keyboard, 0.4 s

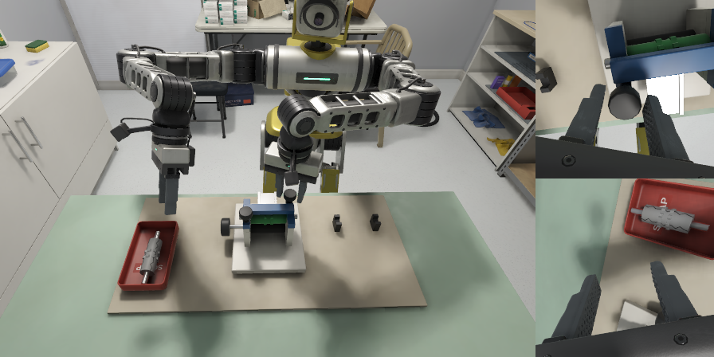R -190 460 392, -12 87 -48, -47 38 80, 50. L 60 514 466, 0 100 0, -94 0 35, 38. Camera 1498, 1 71 71, 100 -2 0

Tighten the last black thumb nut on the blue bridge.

L> q48
